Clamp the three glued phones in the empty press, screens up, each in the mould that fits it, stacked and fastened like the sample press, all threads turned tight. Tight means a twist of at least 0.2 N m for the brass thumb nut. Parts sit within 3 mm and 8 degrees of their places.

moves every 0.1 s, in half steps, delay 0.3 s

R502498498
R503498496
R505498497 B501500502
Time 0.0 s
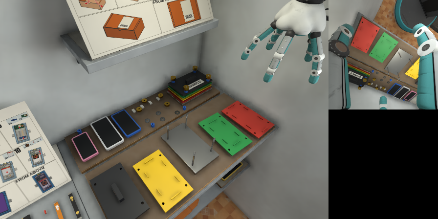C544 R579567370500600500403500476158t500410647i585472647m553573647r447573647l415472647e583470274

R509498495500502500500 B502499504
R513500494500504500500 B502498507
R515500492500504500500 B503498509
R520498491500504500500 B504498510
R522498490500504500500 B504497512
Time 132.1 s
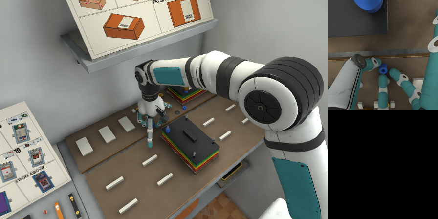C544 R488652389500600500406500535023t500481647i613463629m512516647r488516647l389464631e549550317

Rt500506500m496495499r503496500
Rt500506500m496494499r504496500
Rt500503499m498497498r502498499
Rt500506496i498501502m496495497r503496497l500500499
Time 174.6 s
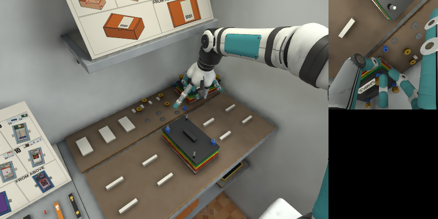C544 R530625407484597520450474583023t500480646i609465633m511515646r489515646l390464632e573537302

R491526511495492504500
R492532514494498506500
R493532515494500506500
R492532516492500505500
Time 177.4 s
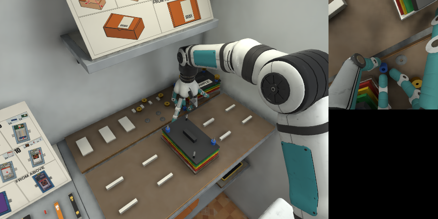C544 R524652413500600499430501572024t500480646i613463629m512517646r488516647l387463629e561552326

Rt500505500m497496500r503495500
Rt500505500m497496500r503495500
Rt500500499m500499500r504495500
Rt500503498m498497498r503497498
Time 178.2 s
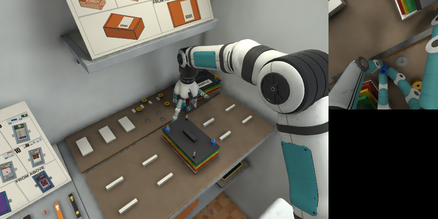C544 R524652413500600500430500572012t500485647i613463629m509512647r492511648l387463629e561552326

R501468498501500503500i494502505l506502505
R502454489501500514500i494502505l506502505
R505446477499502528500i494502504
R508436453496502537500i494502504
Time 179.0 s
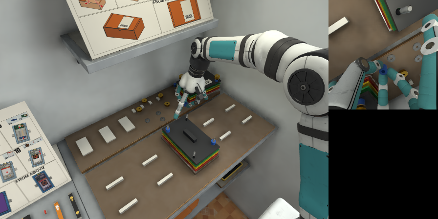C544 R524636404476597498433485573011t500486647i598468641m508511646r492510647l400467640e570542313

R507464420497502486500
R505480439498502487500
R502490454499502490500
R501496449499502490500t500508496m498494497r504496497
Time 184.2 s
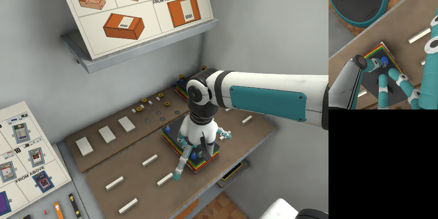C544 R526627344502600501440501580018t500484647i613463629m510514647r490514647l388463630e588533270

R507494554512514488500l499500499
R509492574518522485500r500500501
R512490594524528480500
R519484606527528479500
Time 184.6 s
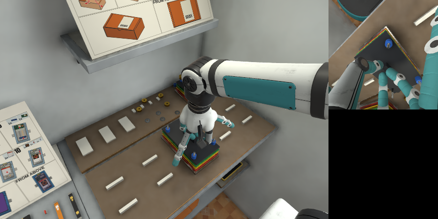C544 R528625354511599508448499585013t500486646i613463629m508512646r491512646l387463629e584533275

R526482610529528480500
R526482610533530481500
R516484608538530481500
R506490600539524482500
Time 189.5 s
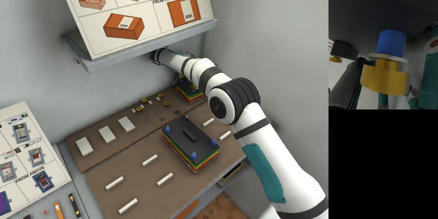C544 R539633462569556546488446584013t500486647i613463629m508512647r491512647l387463629e544580345

R491498476503500499500
R493496484494498499500
R493496493486494496500
R492494502481488493500
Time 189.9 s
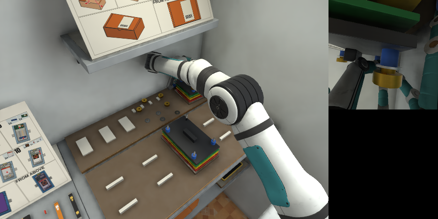C544 R535632457570549553485438577013t500486647i612464630m508512647r491512647l387463629e543574340

R489492507477484491500i502499498
R488492497486486492500
R490494482498492492500
R492494474i500500499
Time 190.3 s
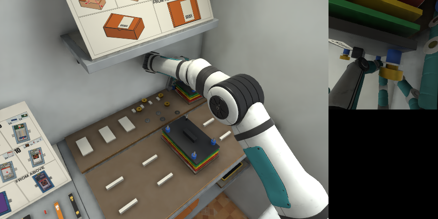C544 R532631455569551552479446581013t500486647i612464631m508512647r491512647l387463629e542574339

R493496472
R499500478493502503500
R503504488487502506500i503499497
R503508499480494509500i502499498
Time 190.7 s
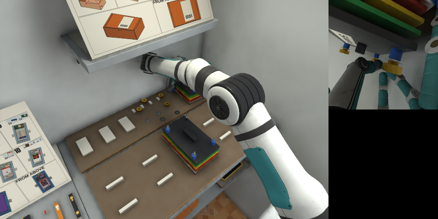C544 R530630453568550554471451582013t500486647i613463629m508512647r491512647l387463629e542572337

R502510504473488509500i502498498
R500508504471488505500i504498496
R495508504473492502500i504499496
R496504502483496501500i502500498
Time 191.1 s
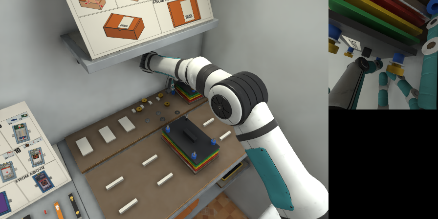C544 R529632450565557550472458586013t500486647i610465632m508512647r491512647l387463629e543570336

Ri501500499
Ri502499498
hold
Ri502499498
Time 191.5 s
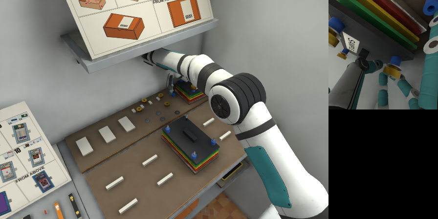C544 R528634451561567542467473591013t500486647i611464631m508512647r491512647l387463629e543573339

hold
R502498497504500500500
R502496497515500507500
R505496496519502507500
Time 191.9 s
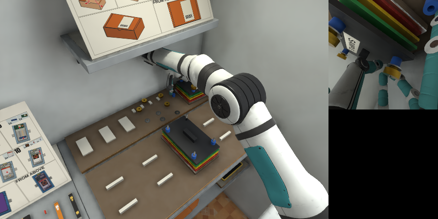C544 R528634451561567542467473590013t500486647i613463629m508512647r491512647l387463629e543573339

R511494497511506502500
R513496501500506496500
R511498502491498492500
R503498502485488491500
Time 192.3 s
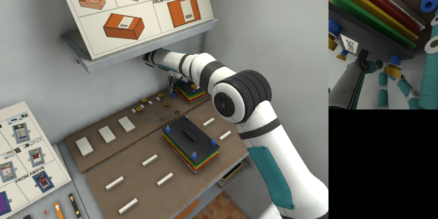C544 R529633450559565548469464588013t500486647i613463629m508512647r491512647l387463629e544569337

R498498503480484490500
R495500504480480490500
R491502504480476490500
R490502501484476492500
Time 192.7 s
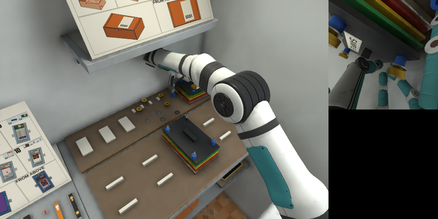C544 R530633451561565545463473589013t500486647i613463629m508512647r491512647l387463629e544572338

R491504499485476493500
R494504499487480494500
R498502499492490498500
hold
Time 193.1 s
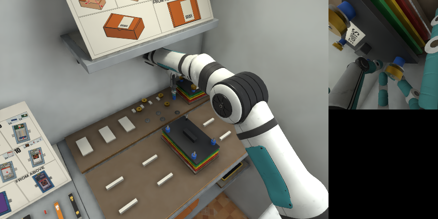C544 R527634452558567546447488584013t500486647i613463629m508512647r491512647l387463629e544571338

hold
hold
R506484499502506501500
R507470497505512503500
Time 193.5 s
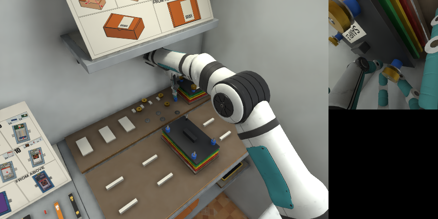C544 R527634452556568547441493581013t500486647i613463629m508512647r491512647l387463629e544571338

R510462483518518502500
R511456467532520501500
R506452459539518498500
R504452460541514495500
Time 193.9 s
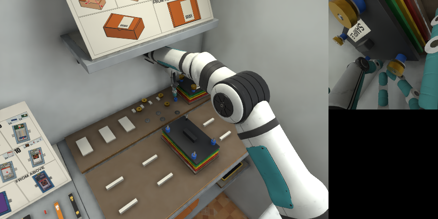C544 R527631452558568545446490584013t500486647i613463629m508512647r491512647l387463629e544571338

R505458465534512498500
R508462468530512504500
R512466470528510508500
R512466470528508508500
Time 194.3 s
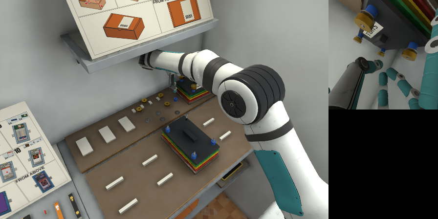C544 R529619443566551556457464583013t500486647i613463629m508512647r491512647l387463629e545560328

R512464470530508509500
R511464471529508511500
R509466477523506509500
R506474483516502508500
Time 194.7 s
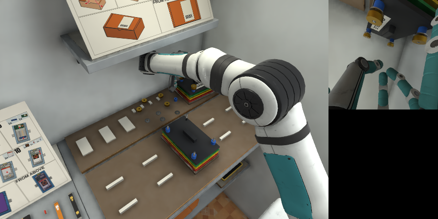C544 R531613437567543561464447577013t500486647i613463629m508512647r491512647l387463629e547555323

R494494487506498506500
R483514490495494504500
R471530489487490506500
R466538491483486508500
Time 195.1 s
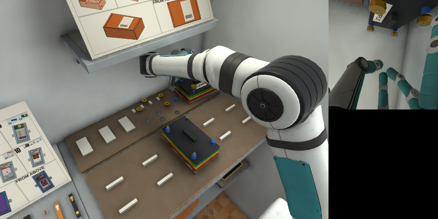C544 R531607433565538566470433568013t500486647i613463629m508512647r491512647l387463629e550550316

R469532493483488508500
R474528493483488508500
R463536491478484512500
R449550487473478516500
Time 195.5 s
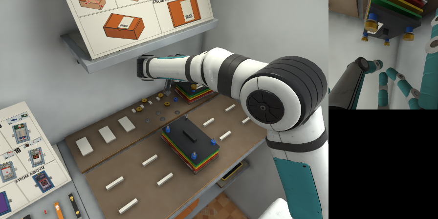C544 R524614431558548566468439572013t500486647i613463629m508512647r491512647l387463629e549550316

R434560485469470521500
R424566482466466524500
R419564478465464526500
R418562477464462527500
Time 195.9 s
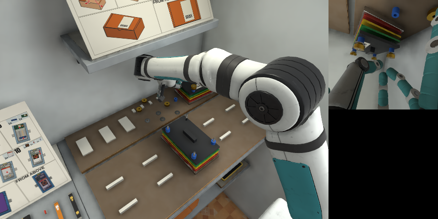C544 R514624429544563564463448577013t500486647i613463629m508512647r491512647l387463629e549550316

R428556479463464529500
R446550485463466529500
R470536496466472528500
R489524503467478527500
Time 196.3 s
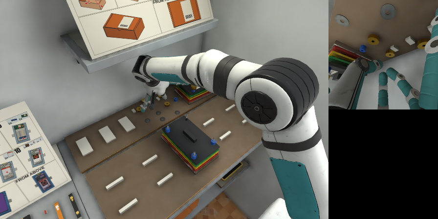C544 R495639424515584553451460577013t500486647i613463629m508512647r491512647l387463629e548551317

R503510511465480526500
R507504516465482523500
R507498511477488514500
hold
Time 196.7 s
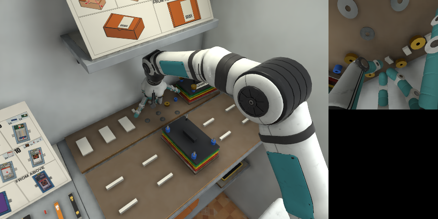C544 R488646423489595530443469576013t500486647i613463629m508512647r491512647l387463629e549554323

R501496498497498501500
R503498499
hold
hold
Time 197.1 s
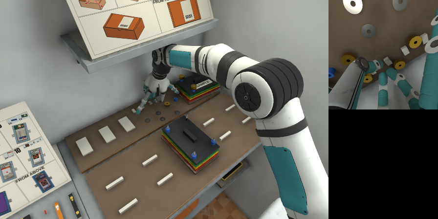C544 R488647424480597516440475576013t500486647i613463629m508512647r491512647l387463629e551558329

hold
R499504506485504498500
R497510512470510496500
R497514517468512502500
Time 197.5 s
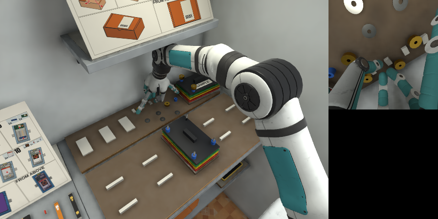C544 R488647424480597515439475576013t500486647i613463629m508512647r491512647l387463629e551558330

R500508512477512507500
R499502497487508506500
R495498481495502504500
R492496471501500506500
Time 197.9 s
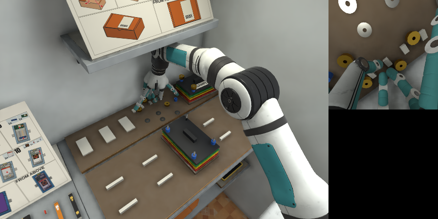C544 R487649427480598499445490583013t500486647i613463629m508512647r491512647l387463629e548568338

R492494471
R492496474
R492498474502500501500
R492498474
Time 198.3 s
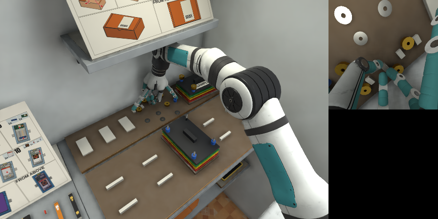C544 R486649422477597496447491584013t500486647i613463629m508512647r491512647l387463629e549568338

R492496474
R493498477497498501500
R496500479496494500500
R498498487497496498500
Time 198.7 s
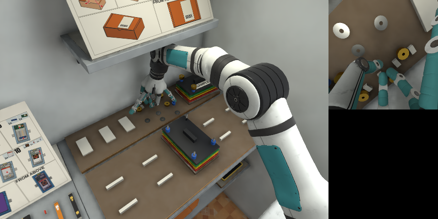C544 R484649417476597497447489584013t500486647i613463629m508512647r491512647l387463629e549563334

hold
hold
hold
R508494491503486499500
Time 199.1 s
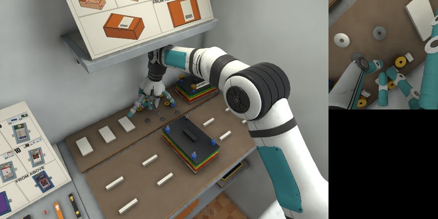C544 R483649414477597495445492583013t500486647i613463629m508512647r491512647l387463629e548562332

R514488481507474497500
R516490474515470488500
R514498473522476480500t500499500m501501500r499501500
R522502483519508488500t500495500m503504500r497504500
